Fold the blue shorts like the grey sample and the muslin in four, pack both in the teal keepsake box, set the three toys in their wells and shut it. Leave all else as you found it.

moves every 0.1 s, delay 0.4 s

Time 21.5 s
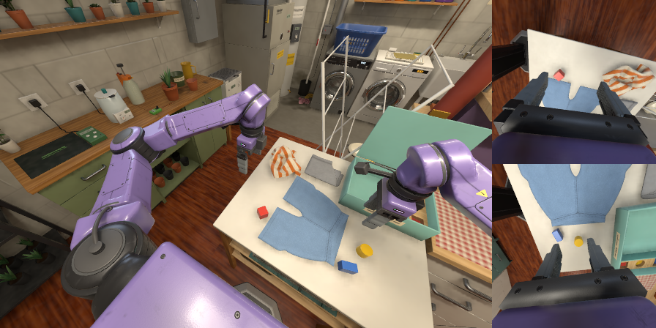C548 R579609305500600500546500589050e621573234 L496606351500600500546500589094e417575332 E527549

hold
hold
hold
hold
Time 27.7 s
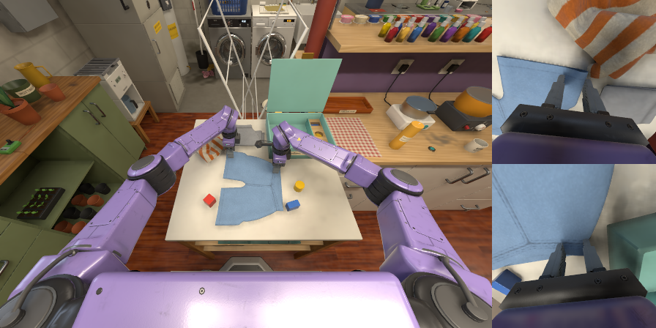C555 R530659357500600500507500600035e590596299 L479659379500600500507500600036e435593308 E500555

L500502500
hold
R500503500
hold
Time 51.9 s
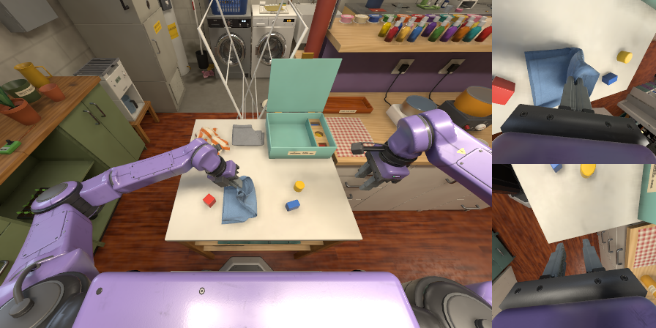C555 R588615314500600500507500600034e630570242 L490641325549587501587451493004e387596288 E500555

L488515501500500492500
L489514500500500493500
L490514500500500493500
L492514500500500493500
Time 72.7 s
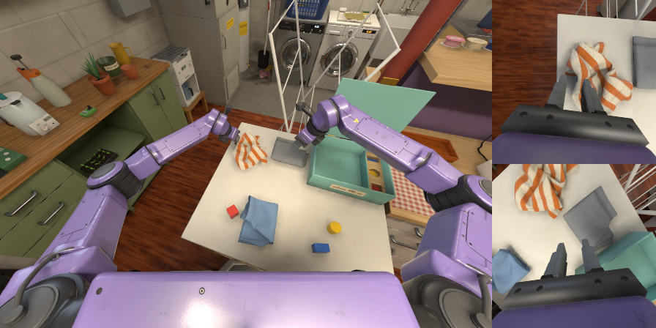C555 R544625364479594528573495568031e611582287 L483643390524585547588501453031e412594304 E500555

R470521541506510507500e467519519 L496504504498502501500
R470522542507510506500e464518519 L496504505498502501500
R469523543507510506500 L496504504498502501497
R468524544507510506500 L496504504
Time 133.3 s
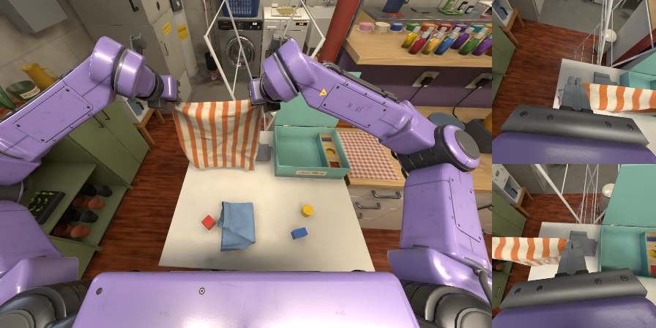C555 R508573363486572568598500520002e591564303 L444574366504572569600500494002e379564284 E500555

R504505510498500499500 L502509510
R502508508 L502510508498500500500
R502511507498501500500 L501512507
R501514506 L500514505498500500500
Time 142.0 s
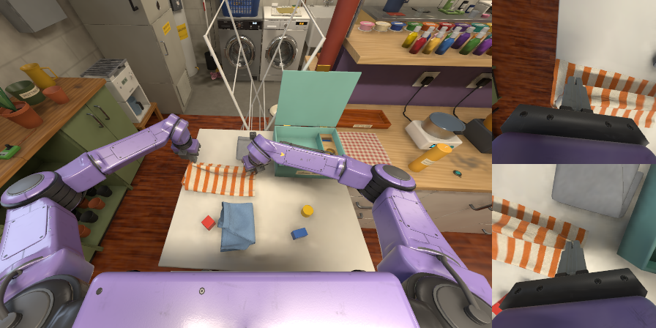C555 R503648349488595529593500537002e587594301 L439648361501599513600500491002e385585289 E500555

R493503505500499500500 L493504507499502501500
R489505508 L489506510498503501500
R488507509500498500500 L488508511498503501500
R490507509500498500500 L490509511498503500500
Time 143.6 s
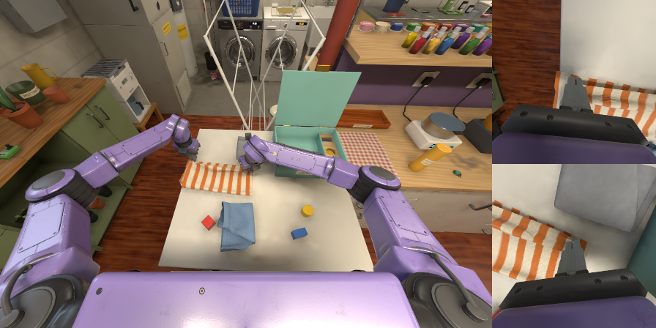C555 R499655355487595528592500540002e581597303 L435656369501600509599500485002e390588293 E500555

hold
hold
L500500500
hold
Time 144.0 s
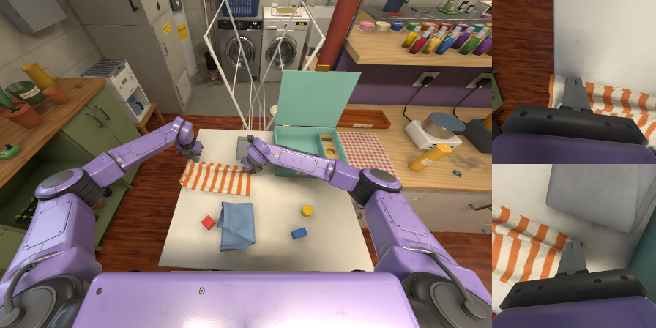C555 R501659356487595528592500540002e582599301 L437659369500600509599501486002e392590295 E500555

R500500500 L499501502
R499501501 L497502505
R499502501 L496503505
R499503501500500500510 L497503504500500500510
R501503501 L497502502
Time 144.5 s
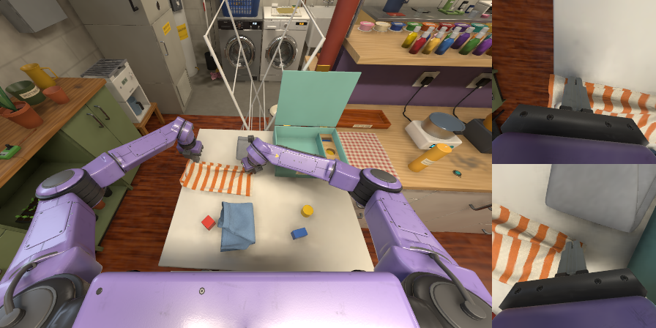C555 R502659356487595528592500540002e582599301 L437660369501600509599501486002e392590295 E500555

R504501501500500500516 L496501501500500500510
R505500502 L495500500
R506500502500500500507 L494500500500500500507
R505500503 L494500501
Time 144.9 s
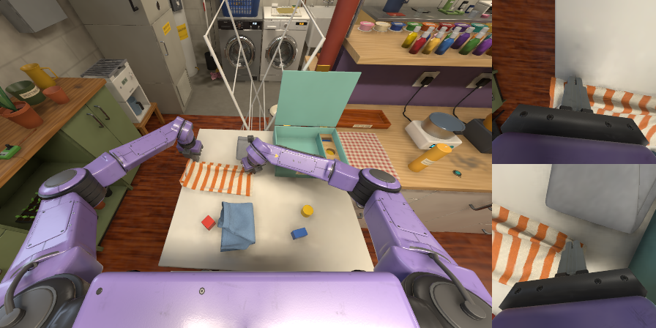C555 R501660356487595528592500540012e582599301 L436661371501600508599501486012e393590295 E500555

R505500502500500500506 L495500501500501500506
R505500502 L495500501
R505500502 L495499500
R504497501 L496497500
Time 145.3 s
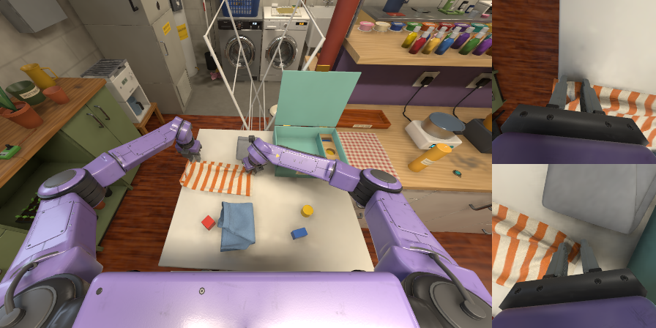C555 R503660357487595528592500540027e583599301 L435661371501600508599501486027e393590295 E500555

R503493501 L496493500
R502485501e503496500 L497485501
R501477501 L498477500
R501468500 L500468500
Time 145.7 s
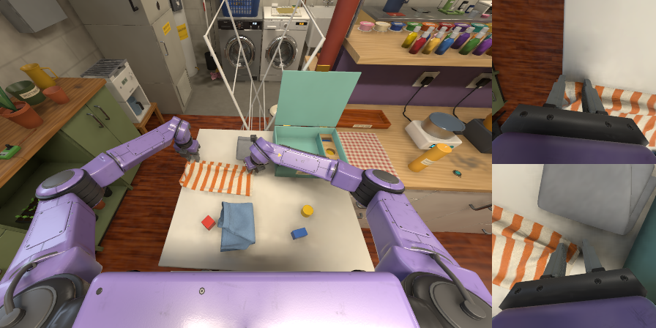C555 R505660358487595528592500540033e584599301 L433661371501600508599501485033e392590295 E500555

R500462500 L500463499
R500469499 L500468500
R500482500
hold
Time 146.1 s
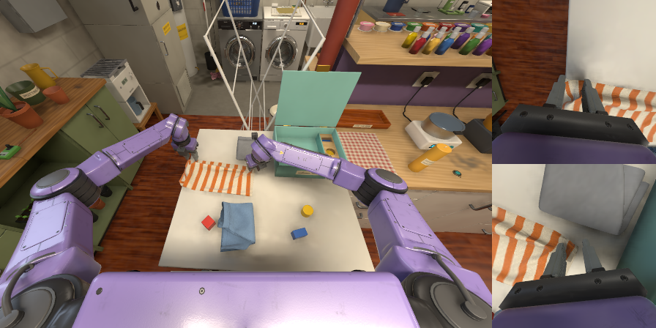C555 R505655358487595528592500540033e585596301 L432655371501600508599501485033e390586294 E500555

hold
R500500500
hold
R497498499499501500500 L499497498
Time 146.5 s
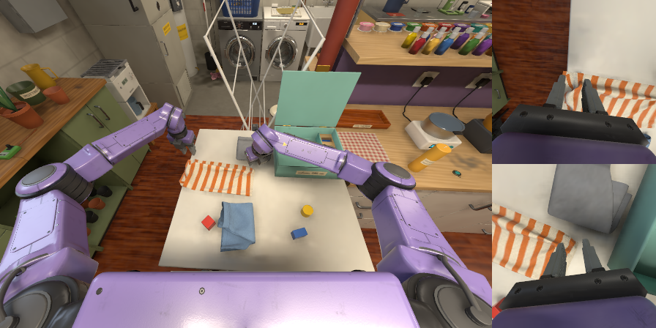C555 R505645358487595528592500540033e586593303 L432646372501600509599501485033e389583295 E500555

R487495497497505499500 L494489495501501500500
R477492496495509498503 L488481491501502499500e485494488
R470491494494511498500 L484476488502503499500e481493484
R468491493493512498504 L482475486502504499500e480492482
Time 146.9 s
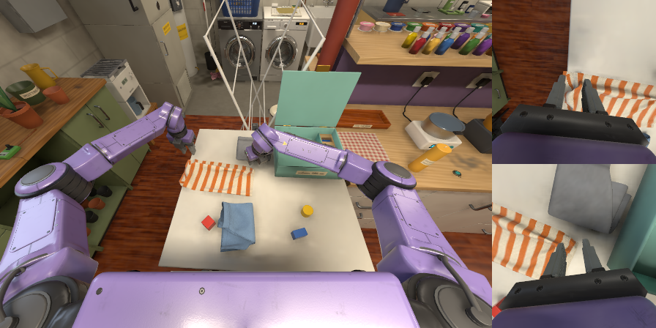C555 R505645358487595528592500540033e586592303 L432646371501600508599501485033e389583294 E500555

R468492493493512498500 L482475484502504500500e480490481
R469494493493512498500 L482476483502504500500e480492479
R470496493493512498500 L482477482502503500500e481491479
R470497493494513499503 L481478481501503500500
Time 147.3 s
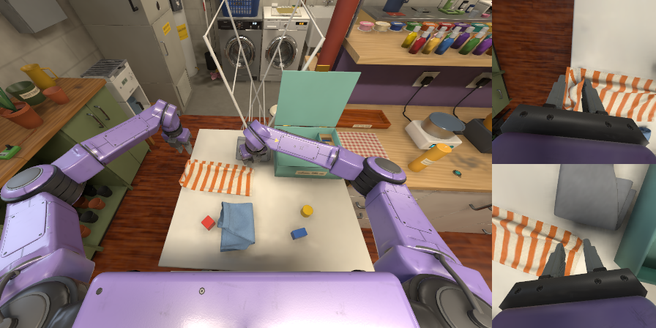C555 R499643357491597524595501532036e579591305 L428641369501600510599500483033e385581291 E500555

R470499492494513499500 L480479479501503500500
R470500492494513500500 L479480478500504500500
R471502493494513500500 L478480476500504500500
R471503493494513501503 L478480474499504500500
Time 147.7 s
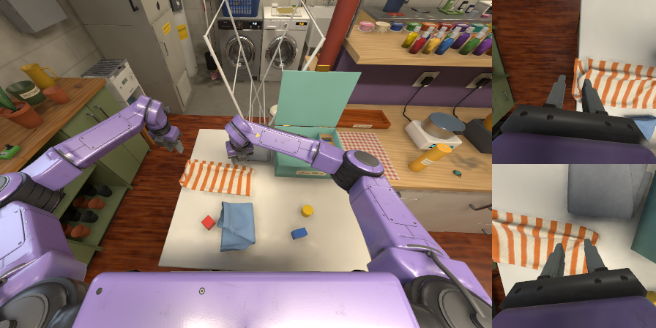C555 R488641355496599517598500518039e566588309 L422632363502599513598501479033e378578284 E500555

R472504492495513500500 L477482472499504500500
R472506492495513500500 L477482471500504500500
R473507492495513500500 L476483469500503500500
R476508493495511501500 L478485472500503500500
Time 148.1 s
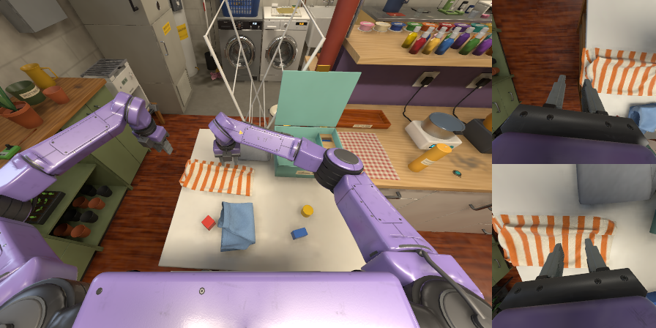C555 R477641352500600509600500501045e551588309 L414624355503599514597501474033e371574273 E500555

R484505495497507501500 L485491481
L493496491
hold
L501500500499500500500
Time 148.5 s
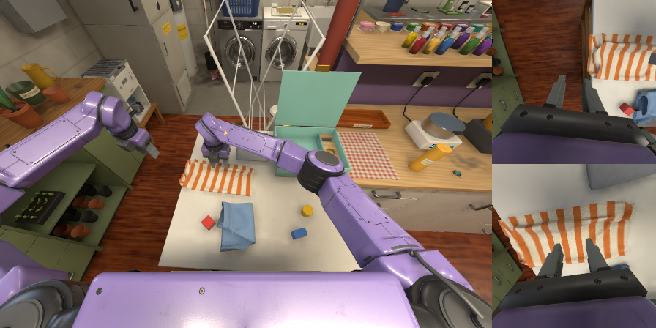C555 R467643349501600502599500485045e539588307 L406618345503599514595501470033e366572261 E500555

R501500500500500500500 L501500500
R500500499500500500503
R499507499
R499517500
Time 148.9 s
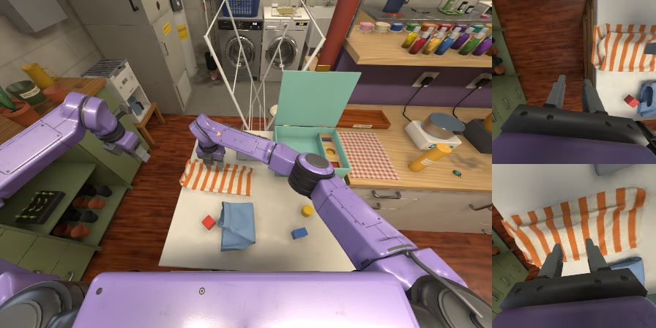C555 R464644348500600500598500481045e537588306 L403617341504599514595501469033e365571259 E500555

R500524500
R500526500
R500524500
R500521499
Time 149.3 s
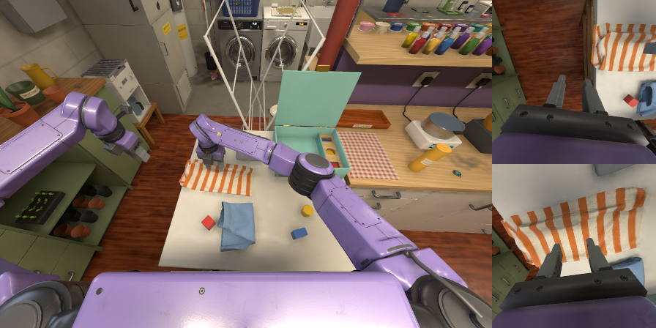C555 R464644348500600500598500481048e537589306 L403617341504599513595500469033e365571259 E500555

R500518499
R500515499
R500513500
R500511500
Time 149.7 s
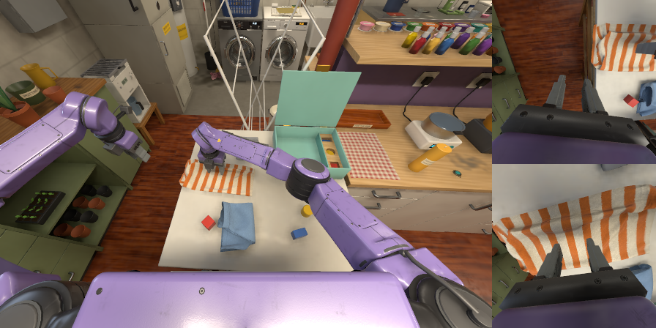C555 R464654348500600500598500481048e535593304 L403617341504599513595500469033e365571259 E500555

R500509500
R500508500
hold
hold
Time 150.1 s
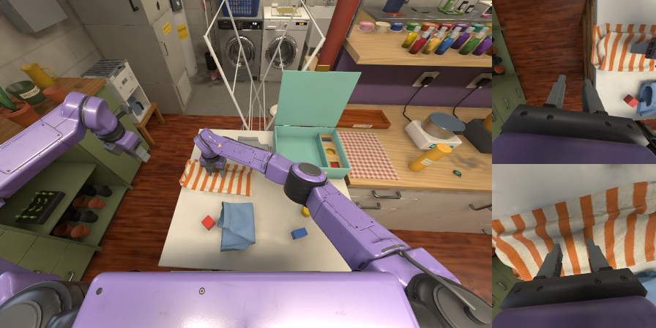C555 R464659348500600500598500481048e535595303 L403617341504599513595500469033e365571259 E500555

hold
hold
R500501500500500500490
R500501500500500500490
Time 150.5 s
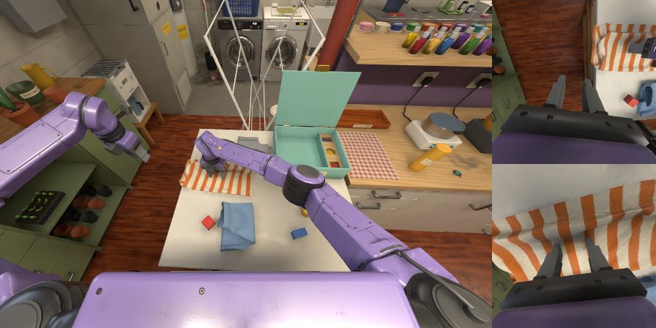C555 R464661348500600500598500481048e534596303 L403617341504599513595501469033e365571259 E500555

R500501500500500500497
hold
R500501500500500500497
hold
R500501500500500500490
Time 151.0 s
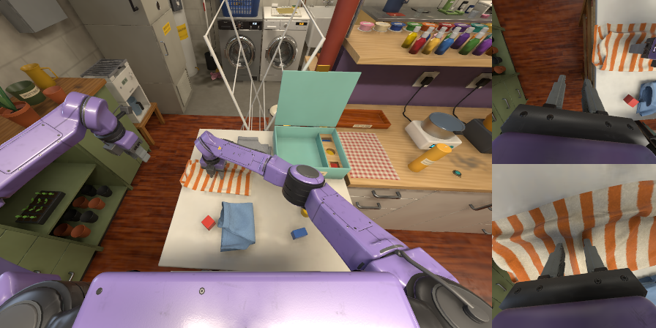C555 R464661348500600500598500481038e534596303 L403617341504599513595501469033e365571259 E500555

hold
R501501500500500500490
R501501500500500500490
R501501500500501500497
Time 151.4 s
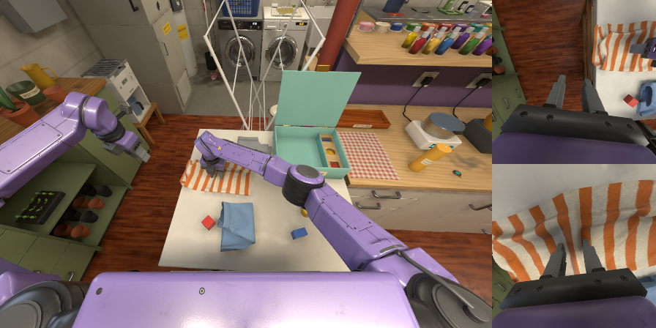C555 R464661348500600500598500481034e534596303 L403617341504599513595500469033e365571259 E500555

hold
hold
hold
R500501501500500500495
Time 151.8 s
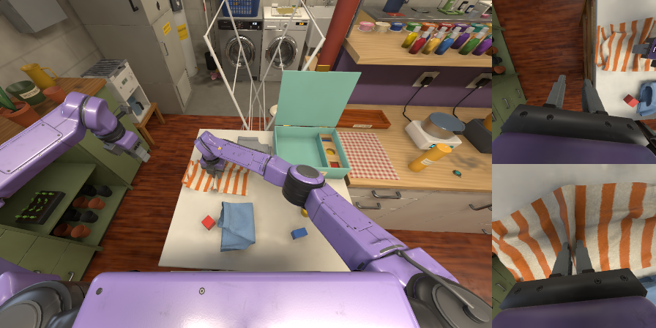C555 R464661348500600500598500481014e534596303 L403617341504599513595500469033e365571259 E500555

R500501501500500500495
R500501500500499500495
hold
hold
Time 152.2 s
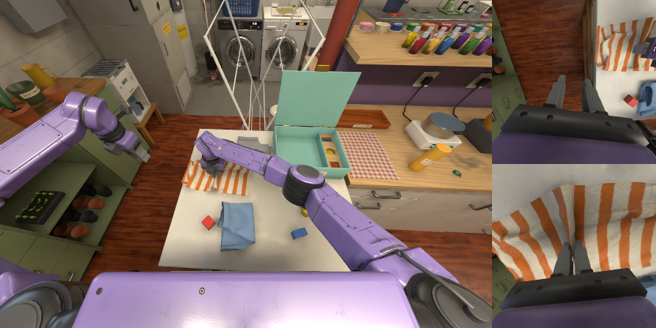C555 R464661348500600500598500480003e534596303 L403617341504599513595500469033e365571259 E500555

hold
R500495500
R500489500
R500484500
R500483500
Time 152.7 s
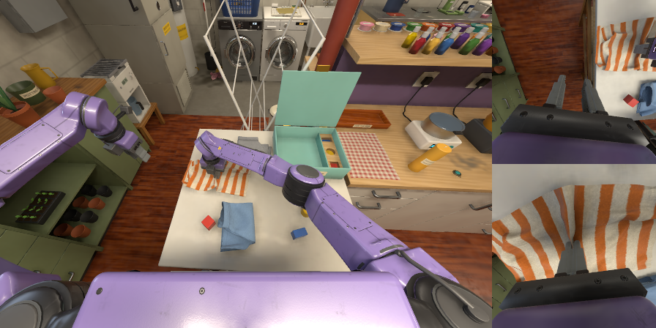C555 R464661348500600500598500481002e534596303 L403617341504599513595500469033e365571259 E500555

R501482500
R500482500e502495502
R500482500
R500483500
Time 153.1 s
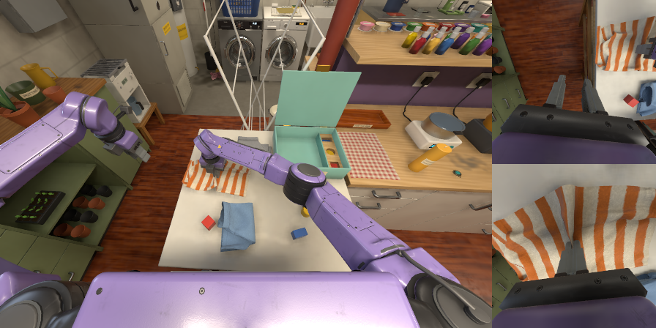C555 R464658348500600500598500481002e535594304 L403617341504599513595500469033e365571259 E500555

R500483500
R500483500
R500488500
hold
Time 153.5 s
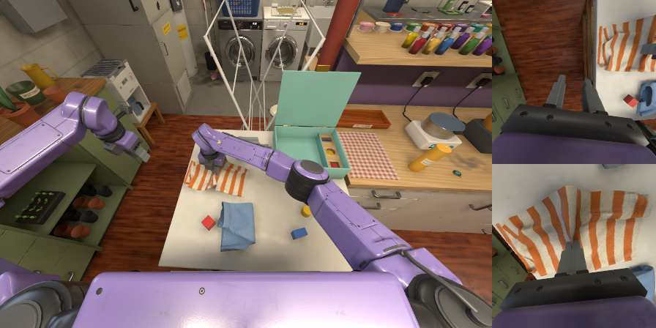C555 R464653348500600500598500481002e536593304 L403617341504599513595500469033e365571259 E500555

hold
hold
hold
hold
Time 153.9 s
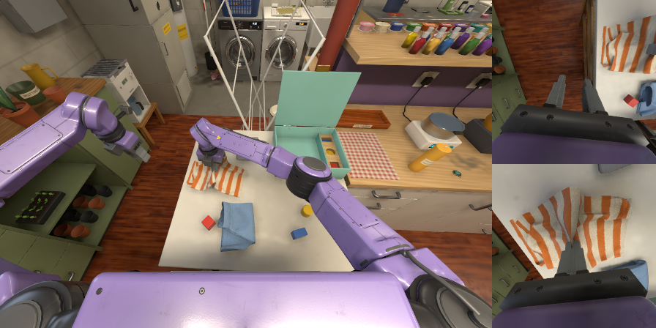C555 R464647348500600500598500481002e536590306 L403617341504599513595500469033e365571259 E500555

hold
R501492500
R501485500
R501479500
R501478499
R501477499
R501477499
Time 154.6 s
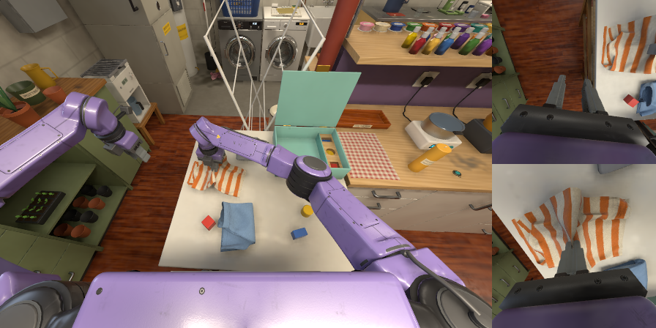C555 R464646348500600500598500481002e536590306 L403617341504599513595500469033e365571259 E500555

R501477500
R501477500
R501477500
R501477500
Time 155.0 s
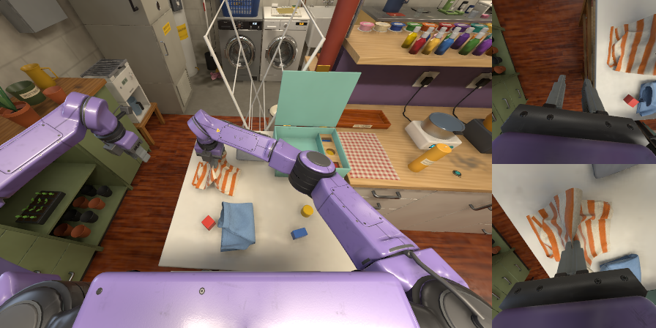C555 R464638348500600500598500481002e538585307 L403617341504599513595500469033e365571259 E500555

R501477500
R501478500
R501478499
R501478500
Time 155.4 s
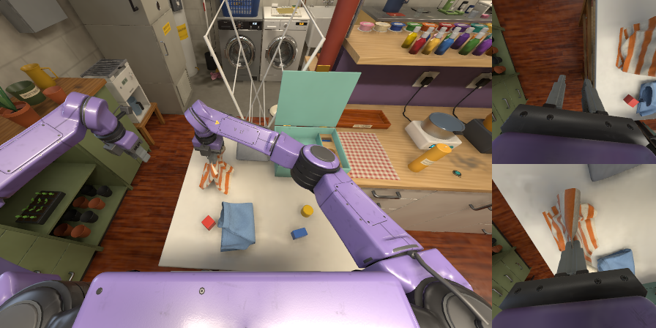C555 R464630348500600500598500481002e538581308 L403617341504599513595500469033e365571259 E500555

R501477500
R501478500
R501484499
hold
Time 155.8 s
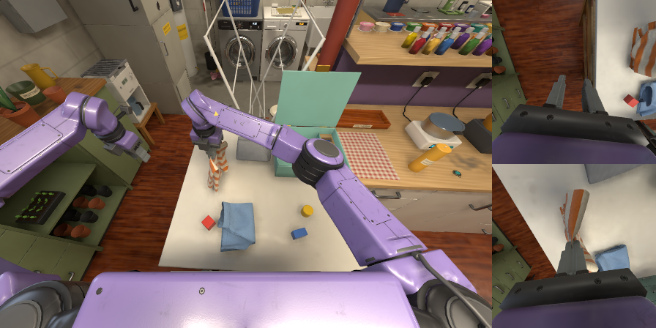C555 R465622348500600500598500481002e538576308 L403617341504599513595500469033e365571259 E500555

hold
hold
hold
hold
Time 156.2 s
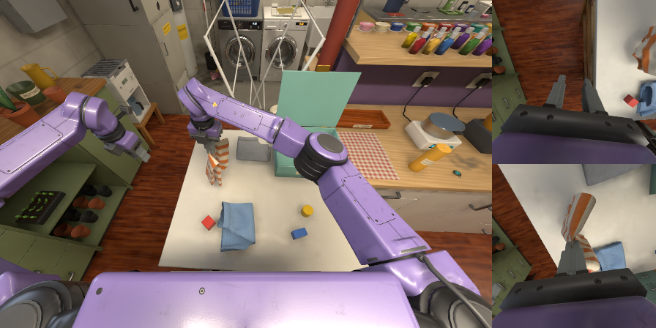C555 R465616348500600500598500481002e538573309 L403617341504599513595500469033e365571259 E500555

R500500500
hold
hold
hold
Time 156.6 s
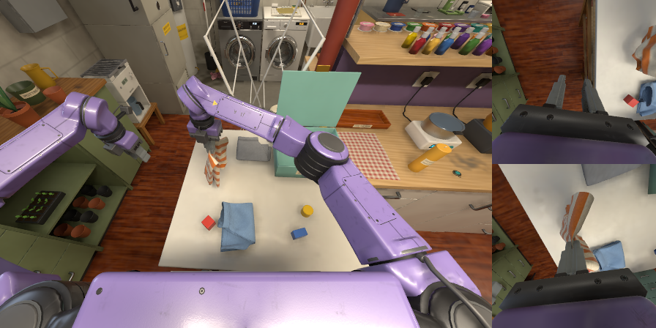C555 R465615348500600500598500481002e538573309 L403617341504599513595500469033e365571259 E500555

hold
hold
hold
hold
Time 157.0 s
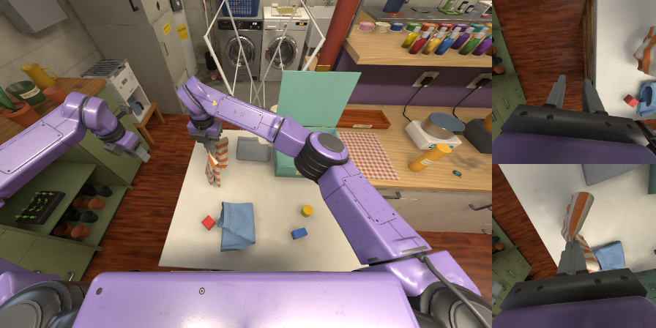C555 R465615348500600500598500481002e538573309 L403617341504599513595500469033e365571259 E500555

hold
hold
hold
hold
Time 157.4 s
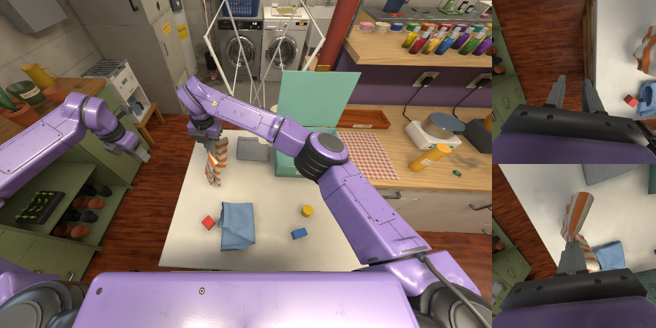C555 R465616348500600500598500481002e538573309 L403617341504599513595500469033e365571259 E500555

hold
hold
hold
hold
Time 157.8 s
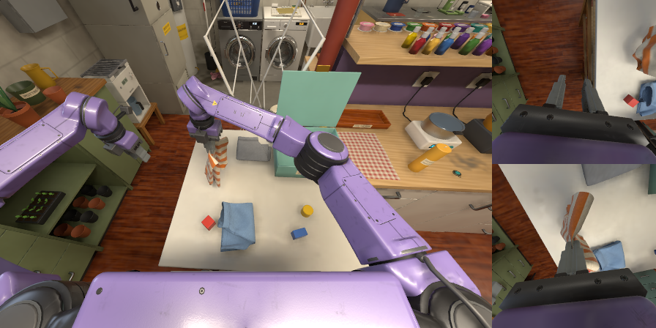C555 R465616348500600500598500481002e538573309 L403617341504599513595500469033e365571259 E500555

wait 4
R505496507
R511492515
R516488521500499500500
R519488522500498500500
